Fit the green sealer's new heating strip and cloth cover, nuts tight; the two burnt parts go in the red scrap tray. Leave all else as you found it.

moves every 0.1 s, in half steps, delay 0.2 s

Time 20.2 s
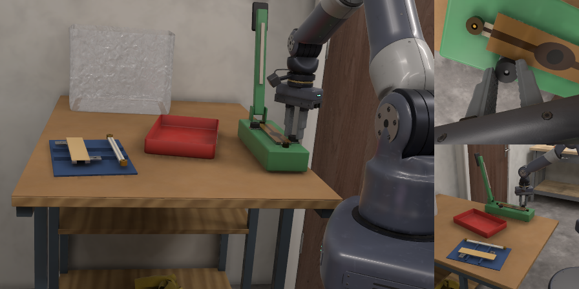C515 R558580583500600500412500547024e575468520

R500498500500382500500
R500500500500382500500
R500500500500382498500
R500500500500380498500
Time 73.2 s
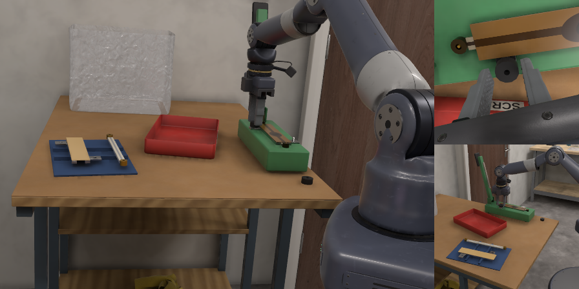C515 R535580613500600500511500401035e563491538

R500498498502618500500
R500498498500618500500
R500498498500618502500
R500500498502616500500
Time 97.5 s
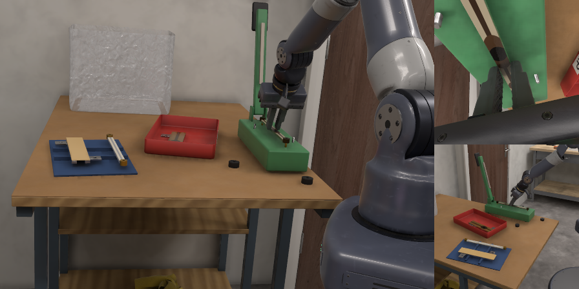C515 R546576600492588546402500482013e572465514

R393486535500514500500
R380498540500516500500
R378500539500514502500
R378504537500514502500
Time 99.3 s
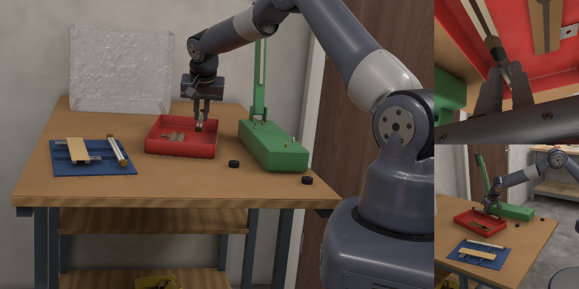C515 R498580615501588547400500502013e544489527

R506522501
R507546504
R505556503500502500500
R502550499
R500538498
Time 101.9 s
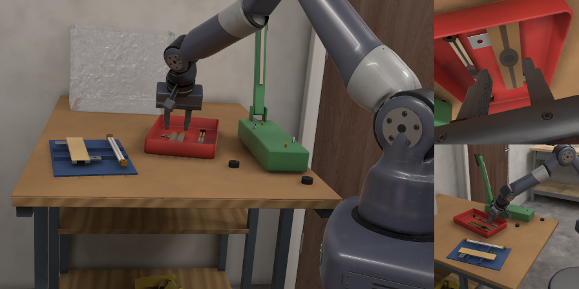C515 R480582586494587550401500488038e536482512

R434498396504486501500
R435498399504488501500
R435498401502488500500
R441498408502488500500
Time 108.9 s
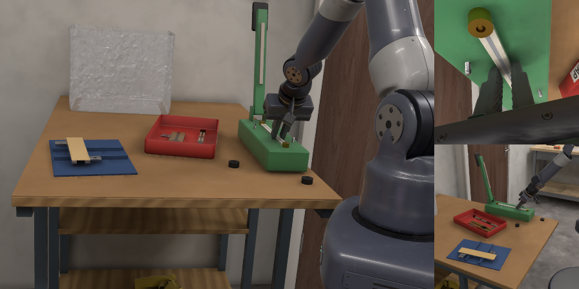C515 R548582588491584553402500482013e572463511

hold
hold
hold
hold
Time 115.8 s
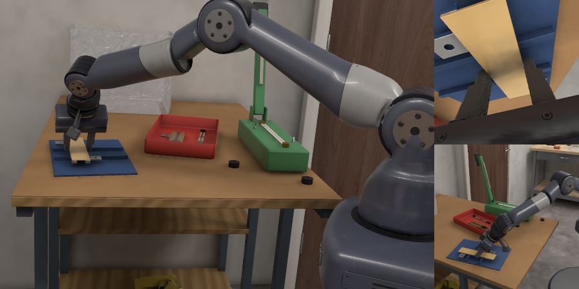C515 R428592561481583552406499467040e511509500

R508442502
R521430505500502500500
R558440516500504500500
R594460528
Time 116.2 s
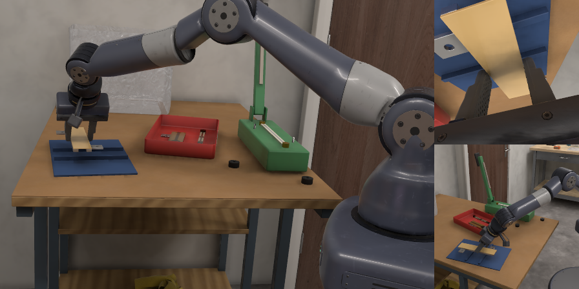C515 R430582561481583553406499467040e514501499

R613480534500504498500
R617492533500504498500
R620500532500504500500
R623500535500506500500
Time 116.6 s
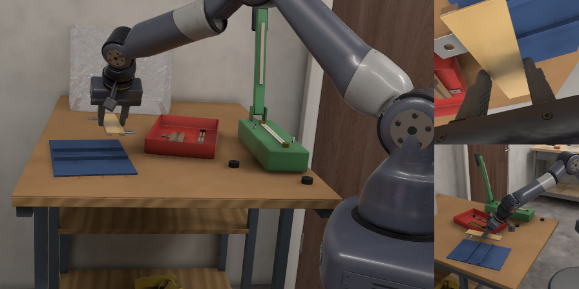C515 R452576568483583553405500469040e527484502

R623498535
R619498534500504498500
R619498534500506498500
R622498532
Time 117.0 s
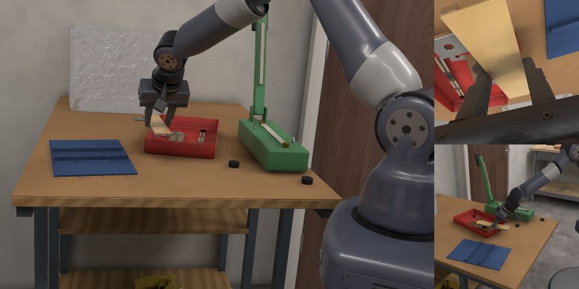C515 R479576576485583554404500472040e540474505

R622498532500504500500
R619498534500504500500
R619500534500506498500
R621500534
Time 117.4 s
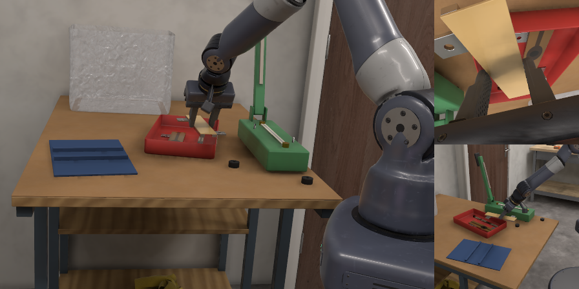C515 R505576584486583554403500475040e553467507

R619498534500504500500
R617498533500504500500
R612498530500504500500
R595498526500504498500
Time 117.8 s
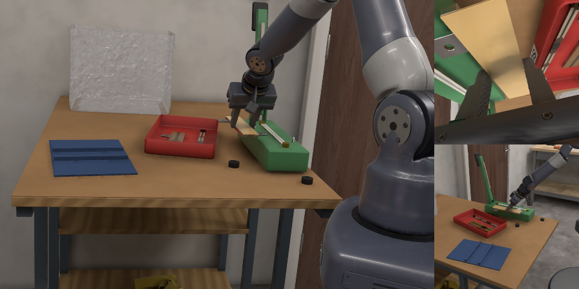C515 R532577592488583555402500479040e566464510

R556498515
hold
R500498500
hold
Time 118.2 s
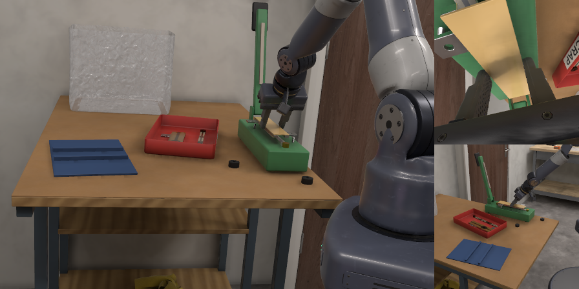C515 R545577596490583555402501480040e572463512

hold
R506498499
R512500501500502502500
R512500501
R508500502
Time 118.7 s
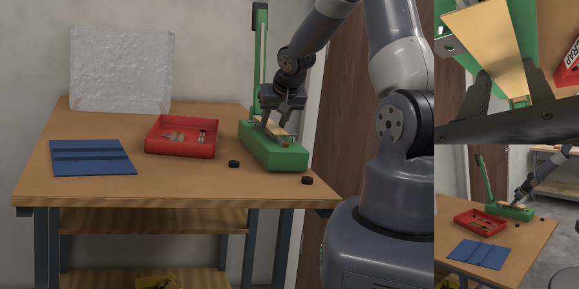C515 R546576596490583555402501481040e572463512

R502504500
R500508500
R500510498
R500512498502500500500
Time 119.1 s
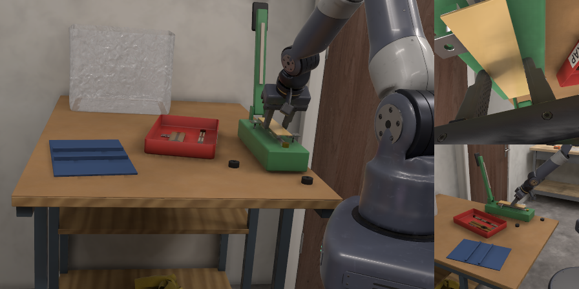C515 R547578596490583555402500481040e572464513

R500516498
R500514500
R500508498
hold
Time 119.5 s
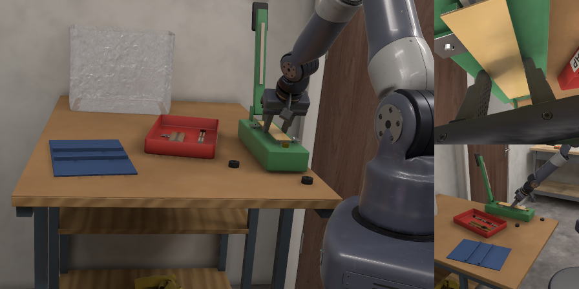C515 R547581596489583555402500481040e572465515

hold
hold
R500500500500500500513
hold
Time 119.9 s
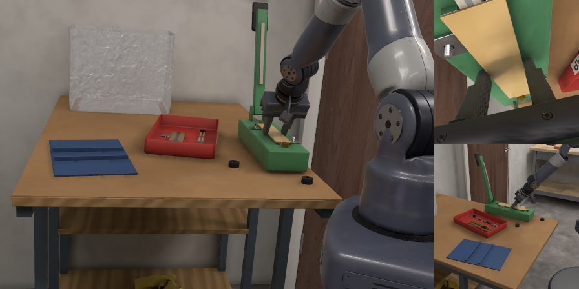C515 R547581596489583555402500481040e571465515

hold
hold
hold
hold
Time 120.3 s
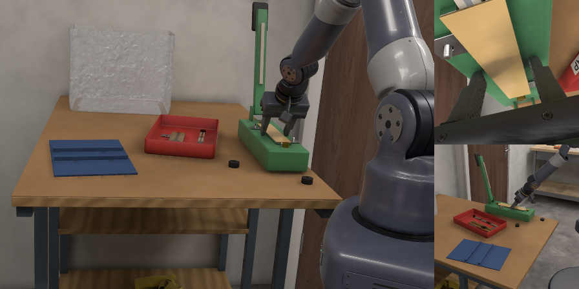C515 R547581596489583555402500481053e571465515

R500482498500500500492
R503470497498498500500
R505474487495488497500
R506482475491478496500
R506486466488474497500
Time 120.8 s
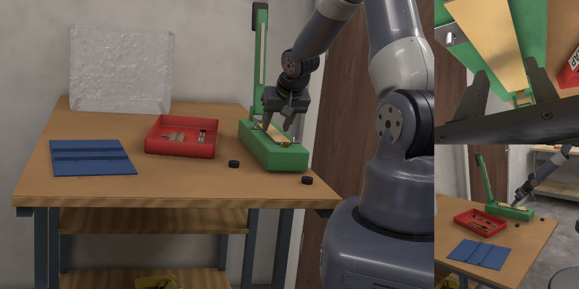C515 R547577595488584553403501477045e573463512

R510490457484470496500
R518496430479456491500
R526500403476442486500
R534502387473432482500
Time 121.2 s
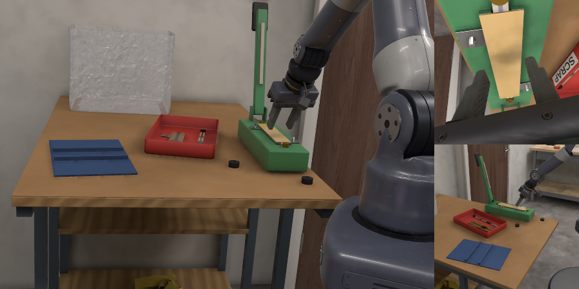C515 R551575582479591536414501449045e578459507

R540504380473428475500
R542508382476428472500
R541516393481428469500
R533536421484432470500
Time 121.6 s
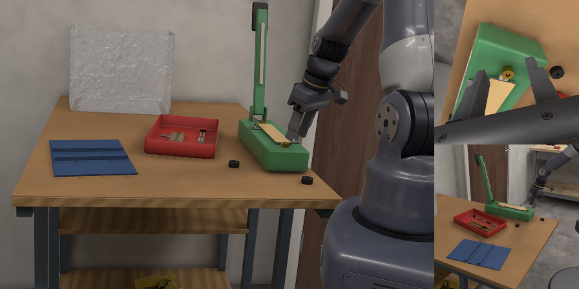C515 R559576556485599508453500412045e582455498

R519552461490446473500
R509540486496468483500
R503514497499488494500
hold
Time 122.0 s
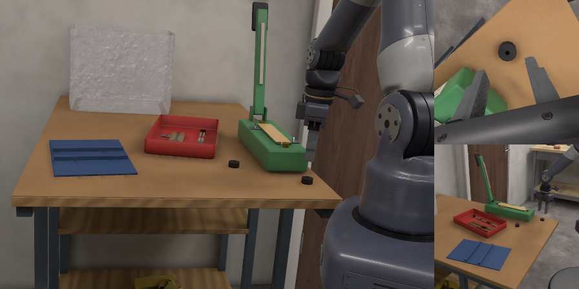C515 R563584548500600500484500401045e579457501

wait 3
R500500500
hold
R498502500
hold
R500500500
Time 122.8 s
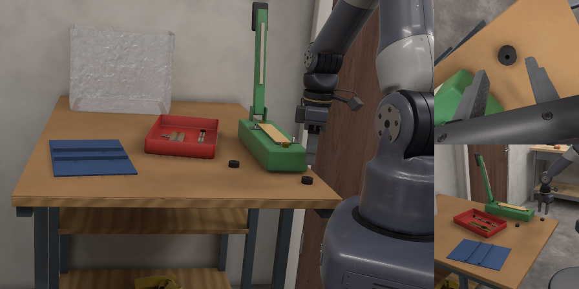C515 R563584548500600500484500401045e578457501

hold
R500510500
R500534498
R502550499
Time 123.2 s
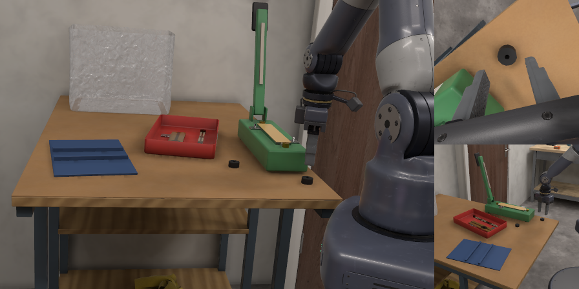C515 R563586549500600500484500401045e578457502

R502548500
R500532500
R500514498
hold
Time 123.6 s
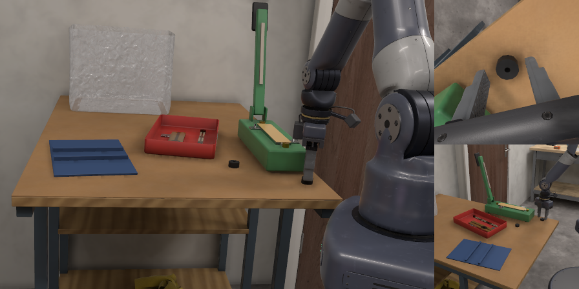C515 R563595548500600500484500401045e576461510

hold
hold
R500498500500500500460
R500498500500500500460
R500500500500500500460
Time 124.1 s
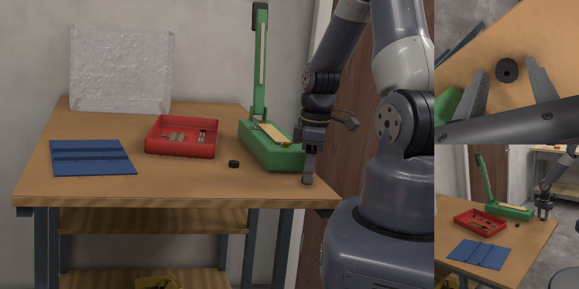C515 R563595548500600500484500401041e576462510

hold
hold
hold
hold
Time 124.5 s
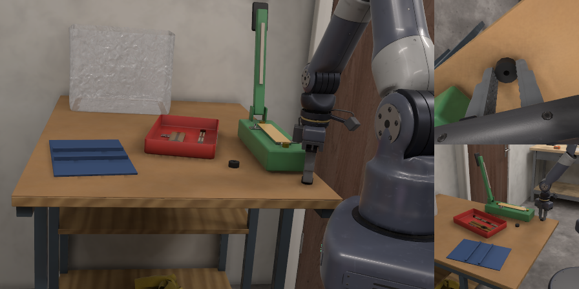C515 R563595548500600500484500401024e576462510

hold
R500488500
R500472500500494500500
R500450500500470500500
R500432502500440500500
R498426516498416500500
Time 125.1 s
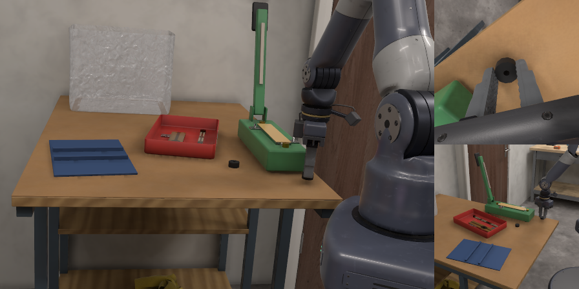C515 R563589548500600500494500400024e577459505

R496430534499402498500
R493450558500396498500
R490470578500396500500
R488490596500396500500
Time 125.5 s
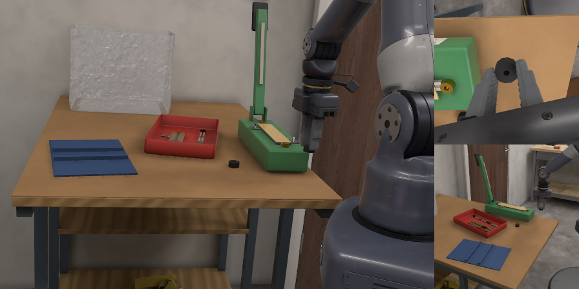C515 R562575556500600500560500420024e579456499

R486502606500396500500
R486508597500408500500
R490506580500424500500
R494504544502458500500
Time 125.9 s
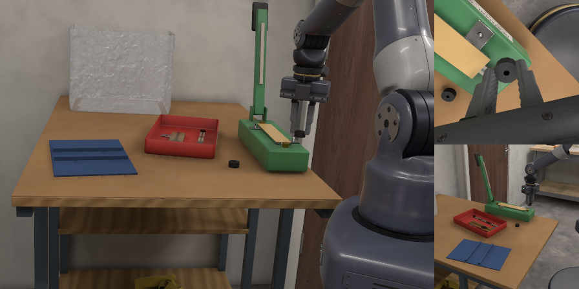C515 R559575578500600499599500484024e577463514

R497500512502486500500
hold
R500498498
R500502498
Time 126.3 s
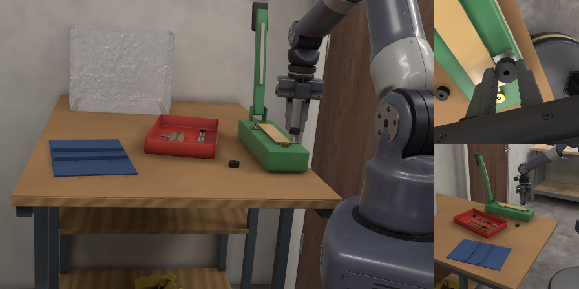C515 R558575583500600500600500503024e576466517

R500506500
R500510500
R500512500
R500512498
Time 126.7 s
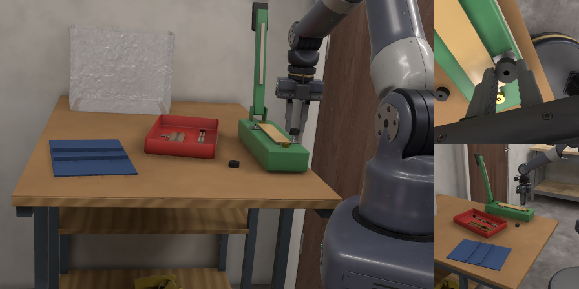C515 R558576583500600500600500503024e576467518

R500512498
R500512500
hold
R500504498
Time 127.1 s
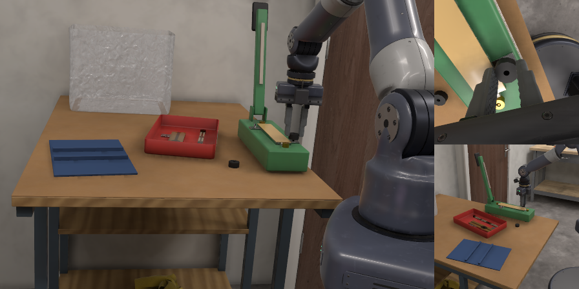C515 R558579583500600500600500503024e575468519

hold
hold
R500504498500550500500
R500504498500600500500
R500504498500618500500
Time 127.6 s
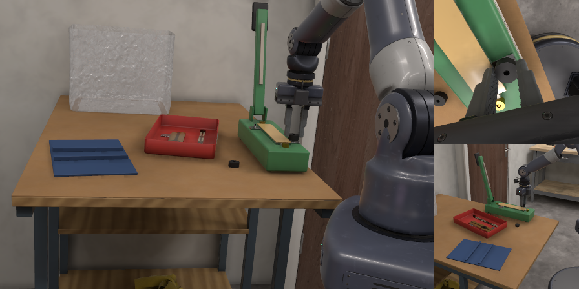C515 R558579583500600500599500489024e575468519

R500504498502618500500
R500504498502620500500
R500504498500620500500
R500504498500620500500
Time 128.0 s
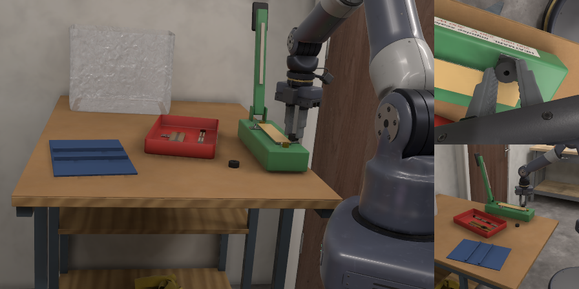C515 R558579584500600500554500416024e575468519

R500504498500618500500
R500504498502616500500
R500504498502618500500
R500504498500620500500
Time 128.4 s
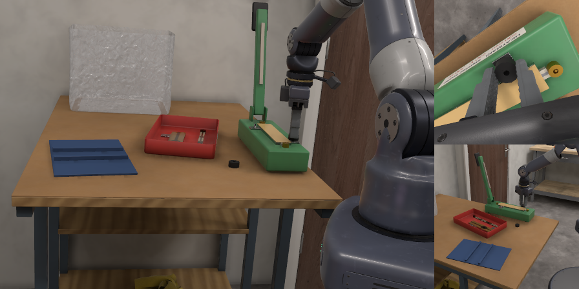C515 R558579584500600500468500405024e575468519

R500504498500618500500
R500504498502620500500
R500504498502622500500
R500504498500620500500
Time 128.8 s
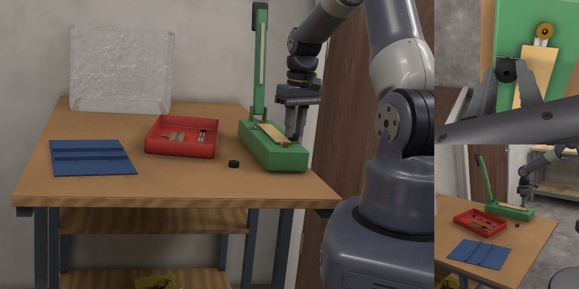C515 R558579584500600500403500477024e575468519

R500504498500618502500
R500504498501620502500
R499504498502620500500
R499504498500618500500
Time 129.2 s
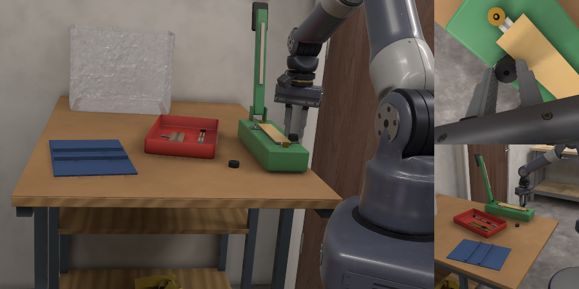C515 R558579584500600500422500562024e575468519

R499504498501618502500
R500504498502618500500
R500504498500620500500
R500504498502618500500
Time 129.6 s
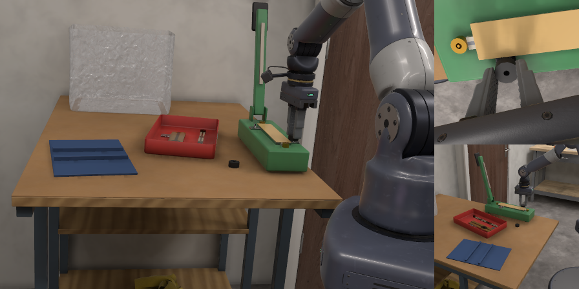C515 R558579584500600500488500599024e575468519

R500504498502620500500
R499504498502618500500
R500504498502610500500
R500504498500568500500
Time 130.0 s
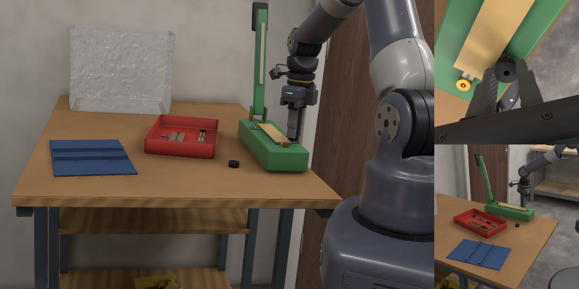C515 R558579584500600500577500564024e575468519

R500504500500524500500
hold
hold
R500504498500502500510
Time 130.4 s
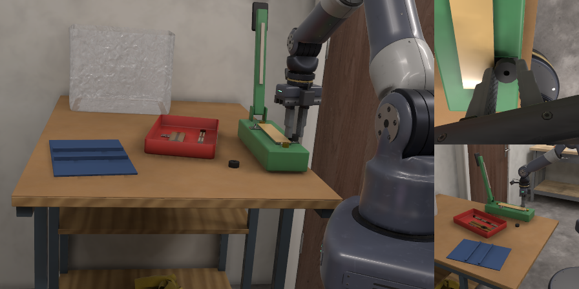C515 R558579584500600500588500547024e575468519

hold
R500504498500500500500
R500500500
R500498500500492500500
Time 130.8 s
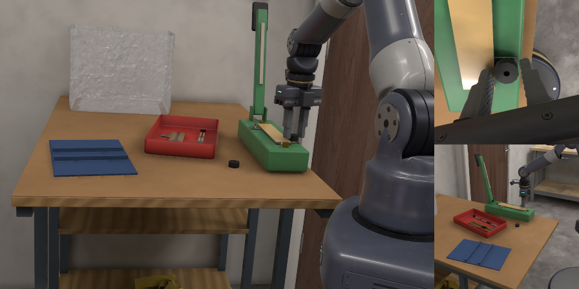C515 R558580583500600500588500547034e575468520

R500498500500450500500
R500498498500406500500
R500498498500386500500
R500498500500382500500
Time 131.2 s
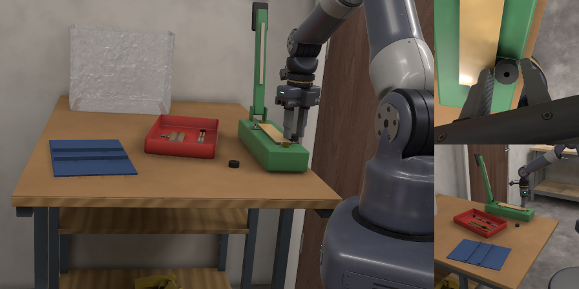C515 R558580583500600500556500583034e575468520

R500500500500384500500
R500500498500382500500
R500498498498382500500
R500498498498382500500
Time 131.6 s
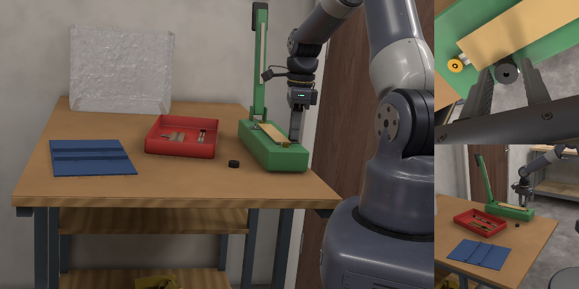C515 R558580583500600500471500596034e575468520

R500500500500382500500
R500500498500382500500
R500498498500384500500
R500498498500382500500
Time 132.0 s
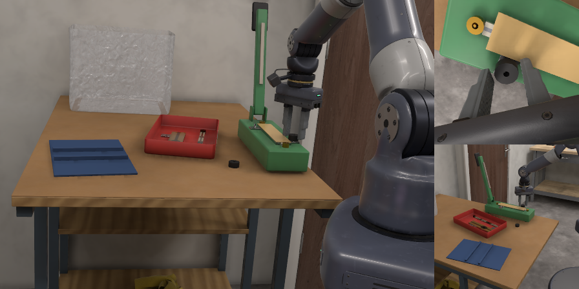C515 R558580583500600500412500547034e575468520

R500498500500382500500
R500498500500382500500
R500498498500382498500
R500500498500384498500
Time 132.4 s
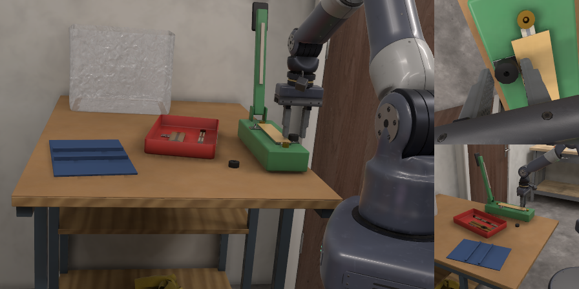C515 R558580584499600500408499460034e575468520

R500500500498384500500
R500498500498382500500
R500498498500382500500
R500498498500384500500
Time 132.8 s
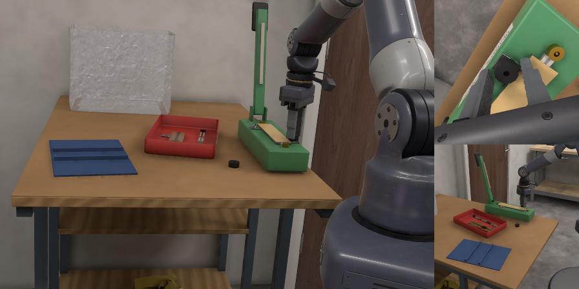C515 R558580584500600499474499404034e575468520

R500500498500382500500
R500500498500384500500
R500498498500384500500
R500498500500382500500
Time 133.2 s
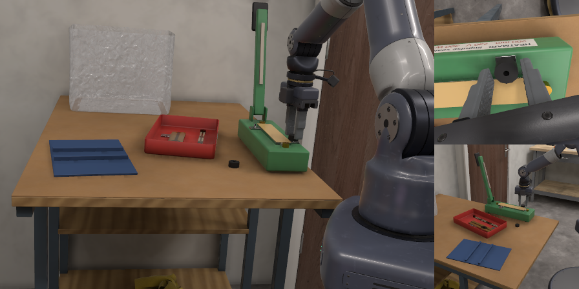C515 R558580583500600500558500419034e575468520

R500498500500382500500
R500498500500392500500
R500498498500432500500
R500500498500478500500
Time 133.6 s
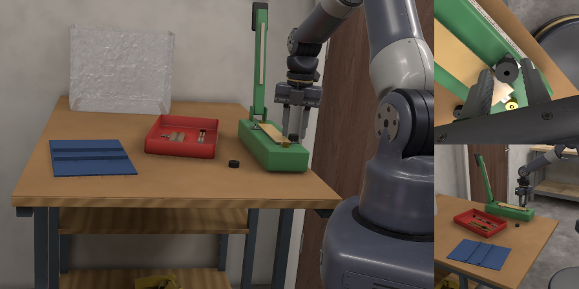C515 R558579584500600500600500499034e575468520

hold
hold
R500498500500500500466
hold
R500500498
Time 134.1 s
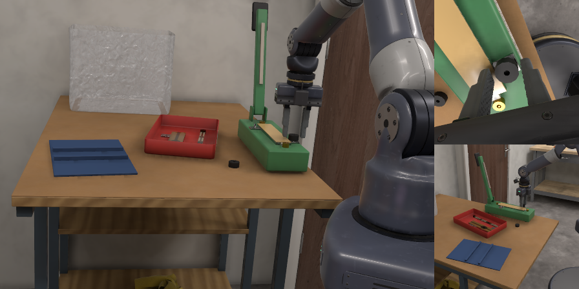C515 R558579583500600500600500503034e575468520

hold
R500500498500508500500
R500500498500550500500
R500500498500594500500
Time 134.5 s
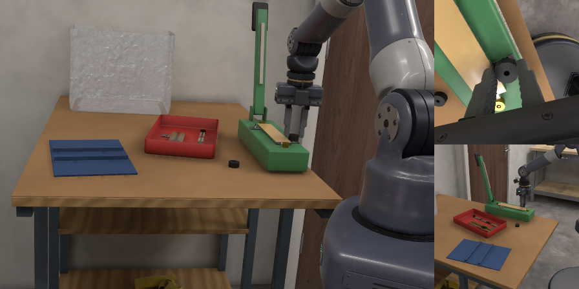C515 R558579584500600500600500503026e575468520

R500500498502612500500
R500500498502616500500
R499500498500620500500
R499500498500616500500
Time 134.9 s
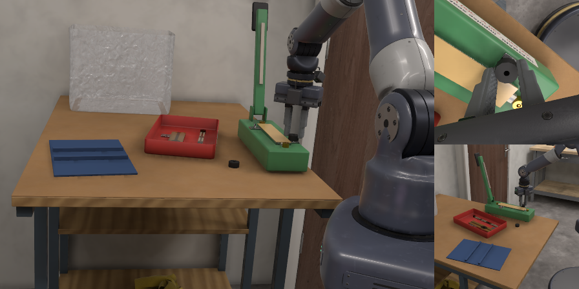C515 R558579584500600500578500437026e575468519

R499500498500618500500
R499500498501618502500
R499500498501620502500
R499500498502618500500
